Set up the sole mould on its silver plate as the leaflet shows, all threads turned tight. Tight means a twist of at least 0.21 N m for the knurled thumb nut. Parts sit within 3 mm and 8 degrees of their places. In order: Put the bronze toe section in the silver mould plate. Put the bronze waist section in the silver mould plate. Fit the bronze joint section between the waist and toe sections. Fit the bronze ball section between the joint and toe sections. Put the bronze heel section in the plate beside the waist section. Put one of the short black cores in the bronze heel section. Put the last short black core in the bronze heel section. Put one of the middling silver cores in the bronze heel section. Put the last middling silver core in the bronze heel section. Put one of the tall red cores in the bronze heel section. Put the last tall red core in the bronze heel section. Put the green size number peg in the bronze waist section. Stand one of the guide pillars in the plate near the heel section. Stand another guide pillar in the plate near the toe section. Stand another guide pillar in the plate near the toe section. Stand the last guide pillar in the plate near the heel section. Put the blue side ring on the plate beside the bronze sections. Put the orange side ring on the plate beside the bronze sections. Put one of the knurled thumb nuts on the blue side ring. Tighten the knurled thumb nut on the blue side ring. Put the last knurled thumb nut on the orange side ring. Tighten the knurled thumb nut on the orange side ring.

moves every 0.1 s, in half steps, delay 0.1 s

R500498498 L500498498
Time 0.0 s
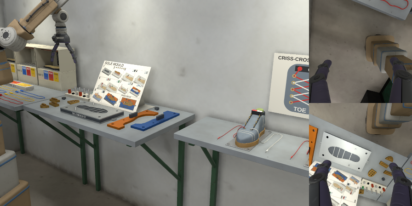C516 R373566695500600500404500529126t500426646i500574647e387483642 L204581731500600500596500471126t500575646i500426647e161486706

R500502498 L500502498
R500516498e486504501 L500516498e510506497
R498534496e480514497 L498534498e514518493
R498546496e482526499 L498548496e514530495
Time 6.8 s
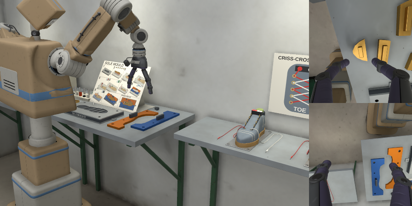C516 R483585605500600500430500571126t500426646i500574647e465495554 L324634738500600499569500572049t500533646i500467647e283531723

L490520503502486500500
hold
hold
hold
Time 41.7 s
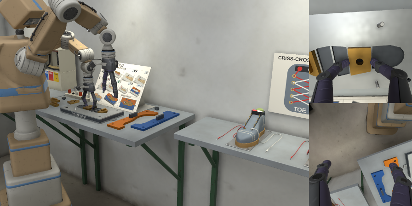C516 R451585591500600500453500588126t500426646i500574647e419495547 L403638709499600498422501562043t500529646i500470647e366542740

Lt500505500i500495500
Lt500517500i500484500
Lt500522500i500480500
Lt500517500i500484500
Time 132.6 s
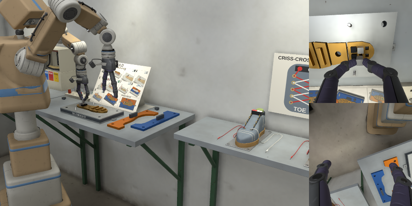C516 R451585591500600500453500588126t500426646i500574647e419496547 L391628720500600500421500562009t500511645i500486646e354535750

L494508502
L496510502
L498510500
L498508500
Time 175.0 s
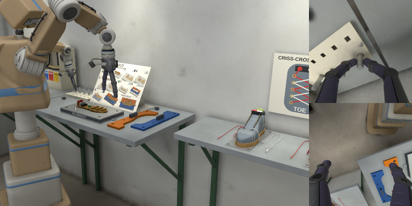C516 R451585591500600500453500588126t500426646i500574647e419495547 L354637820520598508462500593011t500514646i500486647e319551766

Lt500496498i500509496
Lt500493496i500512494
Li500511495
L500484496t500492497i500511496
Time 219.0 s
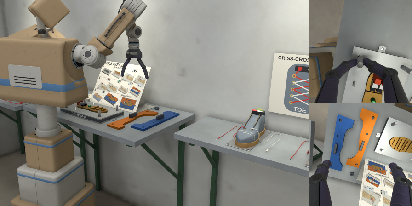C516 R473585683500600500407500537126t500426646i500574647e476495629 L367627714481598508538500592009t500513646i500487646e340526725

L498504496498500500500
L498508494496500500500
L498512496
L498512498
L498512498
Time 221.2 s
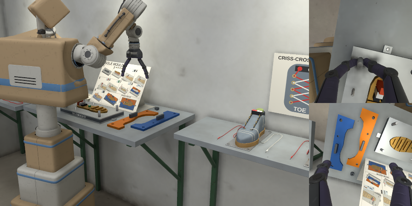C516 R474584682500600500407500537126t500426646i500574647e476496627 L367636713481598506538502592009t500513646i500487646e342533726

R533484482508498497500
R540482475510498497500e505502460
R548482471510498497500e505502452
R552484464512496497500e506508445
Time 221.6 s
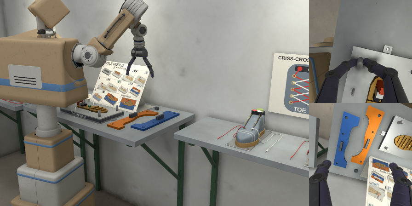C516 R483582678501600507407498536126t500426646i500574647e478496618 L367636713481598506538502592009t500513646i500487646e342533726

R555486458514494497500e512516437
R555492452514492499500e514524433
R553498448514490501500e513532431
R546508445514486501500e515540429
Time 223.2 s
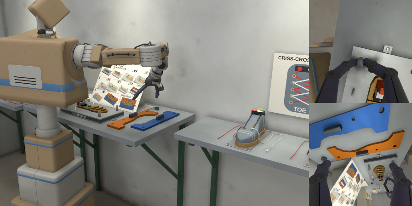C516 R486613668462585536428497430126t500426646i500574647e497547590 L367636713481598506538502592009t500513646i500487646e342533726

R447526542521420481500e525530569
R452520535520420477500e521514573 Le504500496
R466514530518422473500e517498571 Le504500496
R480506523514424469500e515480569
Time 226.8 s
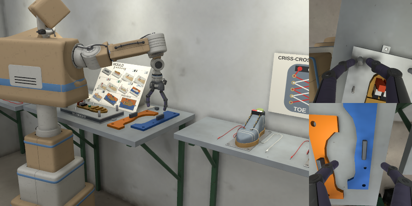C516 R505628671499600500579500439093t500443646i500552647e501538623 L367632714481598506538501592026t500522646i500479647e341530726

R502518498t500508500i500489500e502518504 L451424541495500492500
Rt500508500i500488500 L439434554495500490500
Rt500508500i500488500 L430444565495500488500
Rt500508500i500488500 L426456569495500488500
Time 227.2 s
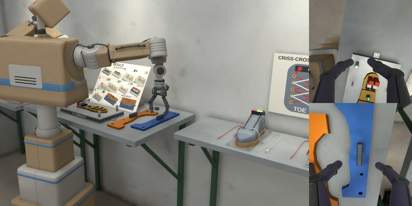C516 R507634671500600500579500439068t500453646i500538647e502542622 L357616724488599504539501592030t500523646i500477647e316516732

Rt500508500i500488500 L426466569495500488500
Rt500511500i500488500 L430474567495500488500
Rt500512500i500494500 L443482554497500490500
Rt500512500i500495500 L459488539497500492500
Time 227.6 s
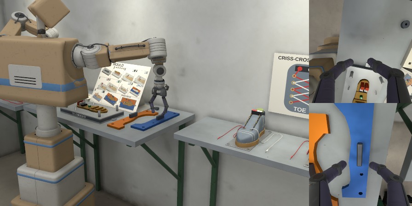C516 R507634671500600500579500439047t500462646i500526647e502542622 L344610736496600501539500592030t500523646i500477647e298515734

Rt500512500 L477494520
Rt500507498i500486496
Rt500504500i500499500
Rt500502500
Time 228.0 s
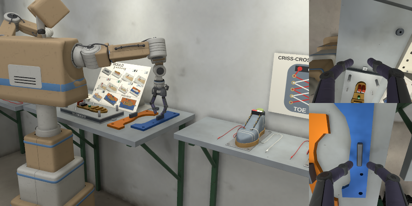C516 R507634671500600500579500439023t500477645i500516646e502542622 L339609742500600500539500592030t500523646i500477647e290516734

R496498500
R496508504 L496498498
R499518508e501516516
R498524506500498500500i500501500
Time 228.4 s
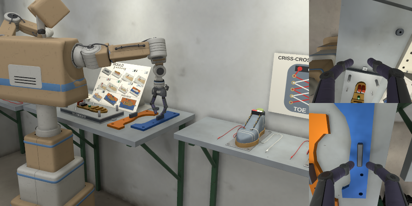C516 R507635671500600500579500439025t500478646i500520647e502542623 L339609741500600500539500592030t500523646i500477647e290516734

R498522500
R498516498
R498508498
R498502498
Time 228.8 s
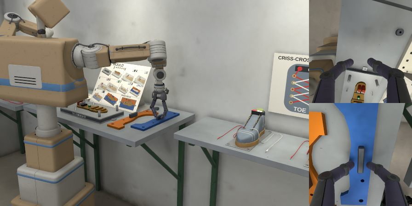C516 R507640672500600500579500439026t500478646i500521647e502545625 L339609741500600500539500592030t500523646i500477647e289516734

hold
hold
hold
Rt500505500i500495500
hold
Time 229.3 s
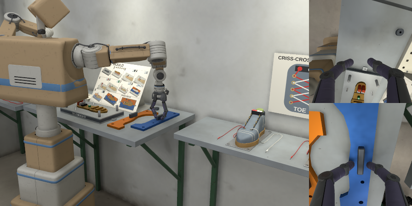C516 R507641672500600500579500439024t500479646i500520647e502545625 L339609741500600500539500592030t500523646i500477647e289516734

Rt500505500i500494500
Rt500505500i500494500
Rt500505500i500494500
Rt500505500i500494500
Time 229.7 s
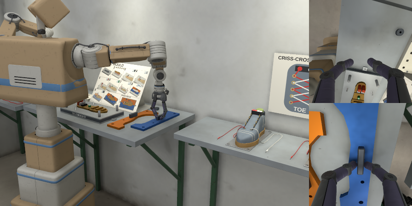C516 R507641672500600500579500439013t500485646i500514647e502545625 L339609741500600500539500592030t500523646i500477647e290516734

Rt500505498i500491496
Rt500517491i500473485
Rt500528483i500459472
Rt500531480i500457467
R494486498t500531481i500457468
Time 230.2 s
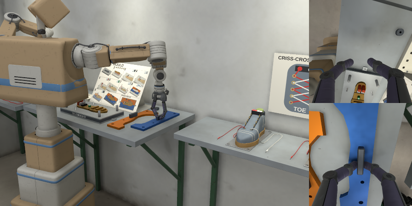C516 R507641672500600500579500439007t500488645i500512646e502545625 L339609741500600500539500592030t500523646i500477647e290516734

R492468499500502498500
R474446504500510498500
R445434512502522500500
R421430515500530502500
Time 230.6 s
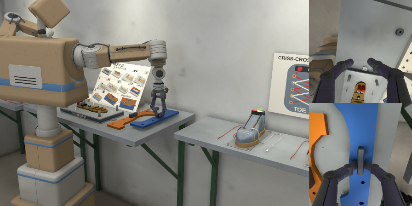C516 R505636672501600500578499437007t500488645i500512646e502544624 L339609741500600500539500592030t500523646i500477647e289516734

R409438518500536502500
R405452520500538500500e493476539
R401462519500540500500e487464549
R403468517500540502500e482468557
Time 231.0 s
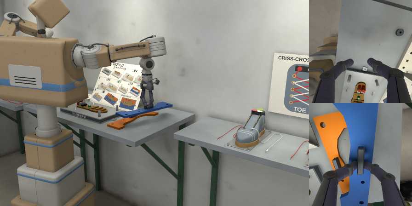C516 R486625676501600500558500418007t500488645i500512646e500537630 L339609741500600500539500592030t500523646i500477647e289516734

R401472517500540502500e480466559
R401476519500540502500e472462568
R403476519500538502500e467462570
R403478519500538502500e459468575
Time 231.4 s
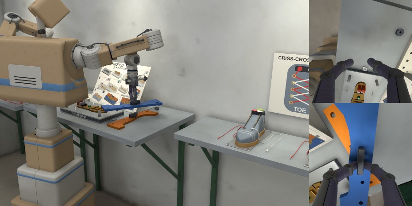C516 R466621680501600500532500405007t500488645i500512646e495530643 L339609741500600500539500592030t500523646i500477647e290516734

R403480517500540502500e455476575
R401482517500540502500e449480578
R403484517500540502500e441482576
R405486516500540500500e439486574
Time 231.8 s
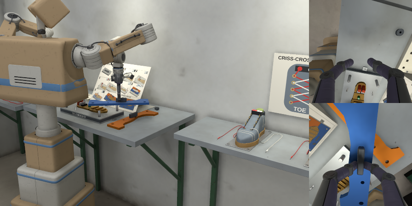C516 R446618683501600500505500400007t500488645i500512646e484525659 L339609742500600500539500592030t500523646i500477647e290516734

R403488517500540500500e433486571
R403488519500540502500e426492565
R405490518500540502500e424496559
R407492516502538502500e423500553
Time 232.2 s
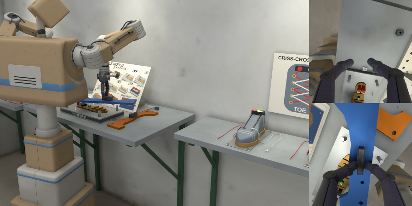C516 R426617687501600499476499403007t500488645i500512646e469523673 L339609742500600500539500592030t500523646i500477647e290516734

R407496516502538500500e421502549
R407500516502540500500e417506546
R407504516500540502500e416514540
R423512511500532502500e430518531
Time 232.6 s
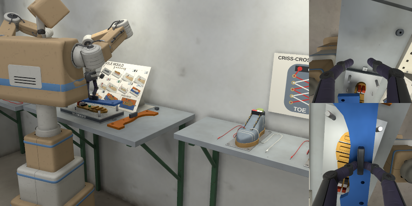C516 R409618690501600500453500412007t500488645i500512646e455524681 L339609742500600500539500592030t500523646i500477647e290516734

R448520507502522502500e451522521
R474518502502512500500e475518514
R494506498e492510505
hold
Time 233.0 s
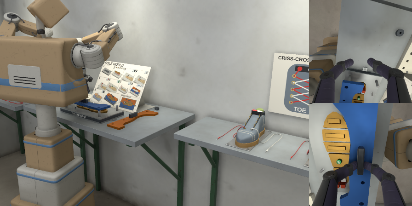C516 R397622692500600499438500421007t500488645i500512646e444528686 L338609742500600500539500592030t500523646i500477647e290516734

hold
R500492498
R500496500502498500500
R502500502504498498500
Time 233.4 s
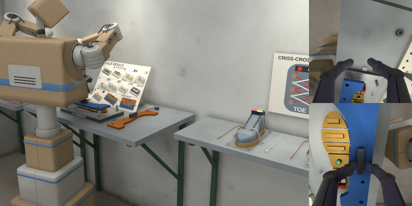C516 R397623692500600500438500421007t500488645i500512646e443529686 L339609742500600500539500592030t500523646i500477647e289516734

R504502502
R504504500502498498500
R502504498
R502504498
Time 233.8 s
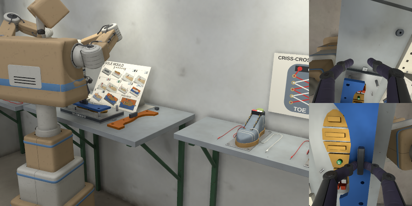C516 R397625693502600501439502420007t500488645i500512646e442530687 L339609742500600500539500592030t500523646i500477647e289516734

hold
hold
hold
hold
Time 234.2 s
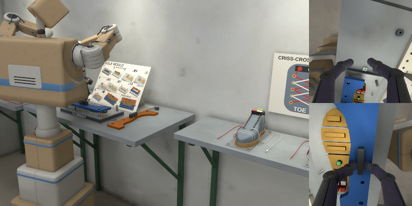C516 R397626693502600501440502420007t500488645i500512646e442531687 L339609742500600500539500592030t500523646i500477647e289516734

hold
R504494496
hold
hold
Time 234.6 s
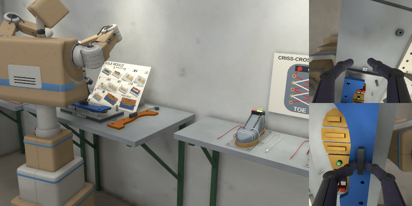C516 R397626693502600501440502420007t500488645i500512646e443531687 L338609742500600500539500592030t500523646i500477647e289516734

hold
R502502498
R502512496
R502516496
R500516496
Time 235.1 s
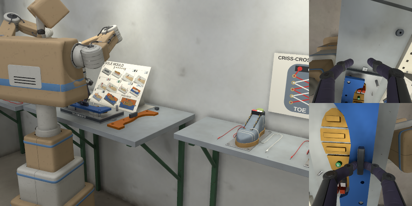C516 R398628693502600501440502420007t500488645i500512646e443532687 L339609742500600500539500592030t500523646i500477647e289516734

R500514498
R500510498
R502506498
R502504496
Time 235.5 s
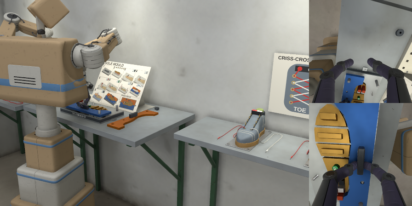C516 R397632693502600501440502420007t500488645i500512646e442535688 L339609742500600500539500592030t500523646i500477647e289516734

R502502496
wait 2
R502498498t500524487i500465479
Rt500508497i500487495
Rt500499500i500501500
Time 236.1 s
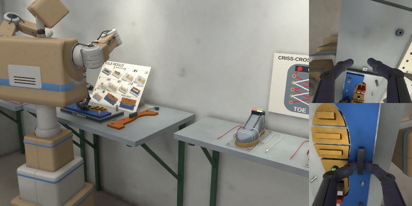C516 R398634693502600501440502420008t500487646i500512646e442537689 L338609742500600500539500592030t500523646i500477647e289516734

Rt500497500i500503500
Rt500495500i500504500
Rt500492500i500508500
Ri500508500
Rt500496500i500505500
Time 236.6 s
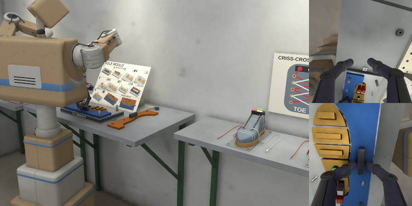C516 R398634693502600501440502420021t500481646i500518647e442537689 L339609742500600500539500592030t500523646i500477647e290516734

Ri500501500
hold
R500494496
R502478496e504482496
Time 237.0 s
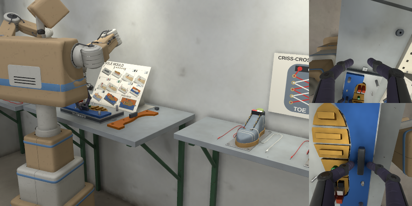C516 R398634693502600501440502420026t500478646i500521647e442537689 L339609742500600500539500592030t500523646i500477647e290516734

R506460496500498500500e511468491
R520444495500488500500e527454482
R538436491500476500500
R551446489500468500500
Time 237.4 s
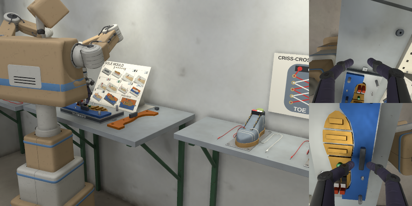C516 R400625693502600502444502417026t500478646i500521647e444531687 L338609742500600500539500592030t500523646i500477647e290516734

R559464486498464500500
R561480484498462500500
R561488486498462500500
R561494486500462500500
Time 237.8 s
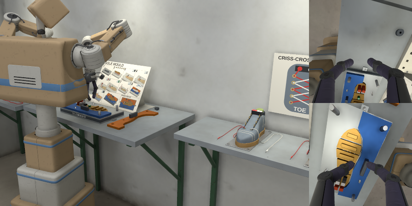C516 R412618690501600502468502405026t500478646i500521647e456524680 L339609742500600500539500592030t500523646i500477647e289516734

R561496486500462500500
R559500486500462500500
R559504486498462498500e548500467
R559506484498462498500
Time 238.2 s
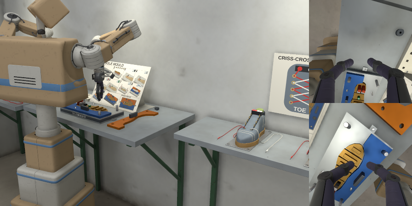C516 R425618688500600501495501400026t500478646i500521647e469524673 L339609742500600500539500592030t500523646i500477647e289516734

R559506486500462500500
R559508486500462500500
R559510486500462500500
R559512486500462498500
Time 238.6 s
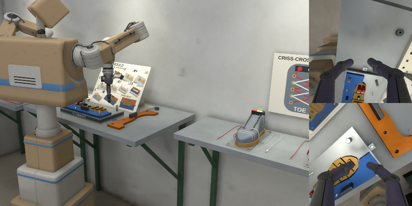C516 R438620686499600501522501403026t500478646i500521647e479525665 L339609742500600500539500592030t500523646i500477647e289516734

R559514486500462498500
R559516486500462498500
R559516486500462500500
R559518486500462500500e529514458
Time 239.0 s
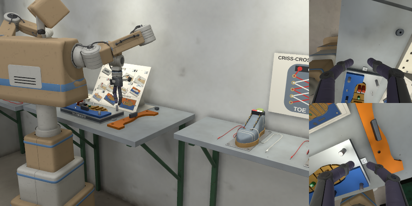C516 R452625683499600500551501414026t500478646i500521647e490530654 L339609742500600500539500592030t500523646i500477647e289516734

R557520486500462498500
R559522488500462498500
R557526488500462500500
R543528489500470500500
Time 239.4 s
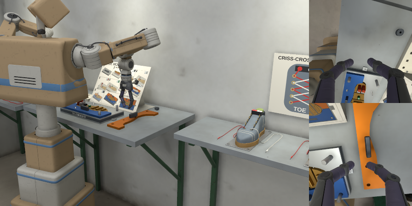C516 R463629681499600499570500429026t500478646i500521647e494532648 L339609742500600500539500592030t500523646i500477647e289516734

R530526492502480498500
R516516495502490498500
hold
hold
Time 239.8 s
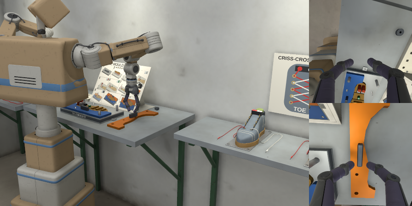C516 R469634680500600500579500438026t500478646i500521647e496536643 L339609741500600500539500592030t500523646i500477647e289516734

hold
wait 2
R494496500
hold
hold
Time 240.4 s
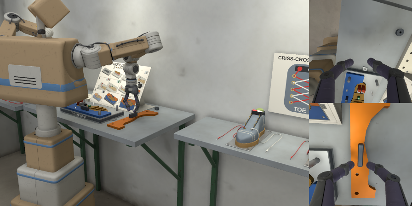C516 R468634680500600500579500438026t500478646i500521647e496536643 L339609741500600500539500592030t500523646i500477647e290516734

R498498498
hold
R498500498
R498508496
R496520496
R498524496e501526508
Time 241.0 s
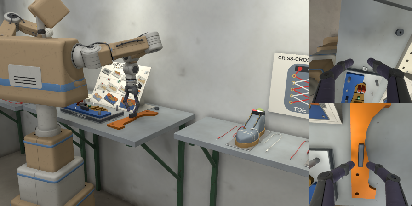C516 R468635680500600500579500438026t500478646i500521647e496538644 L339609741500600500539500592030t500523646i500477647e290516734

R498524498e501528508
R498518498e502522504
R498510498e500516504
Re500510502
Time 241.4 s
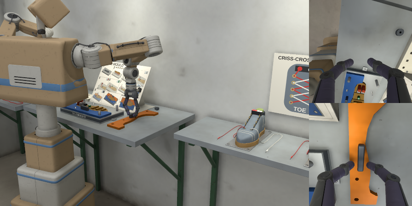C516 R468640680500600500579500438026t500478646i500521647e497542645 L339609742500600500539500592030t500523646i500477647e290516734

hold
hold
hold
Rt500504500i500495500
hold
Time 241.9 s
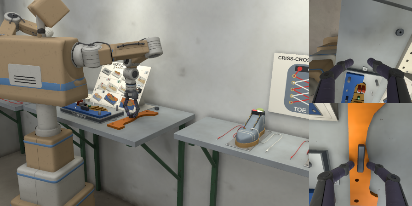C516 R468641680500600500579500438026t500478646i500521647e497543645 L339609741500600500539500592030t500523646i500477647e290516734

Rt500504500i500495500
Rt500504500i500495500
Rt500504500i500495500
Rt500504500i500495500
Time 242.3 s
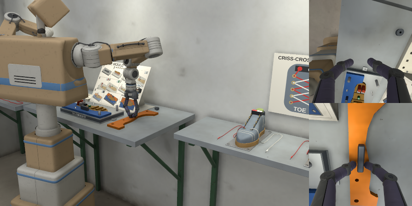C516 R468641680500600500579500438015t500484646i500515647e497543645 L339609741500600500539500592030t500523646i500477647e290516734

Rt500504501i500499500
R498498500t500504499i500491497
Rt500516492i500473486
Rt500527483i500459472
R498486498t500530481i500456467
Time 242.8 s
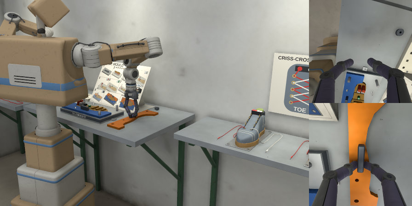C516 R468641680500600500579500438008t500488645i500512646e497543645 L339609741500600500539500592030t500523646i500477647e290516734

R498468498t500530481i500456467
R496442502500508500500t500529482
R489416509500520500500
R479414515500530498500
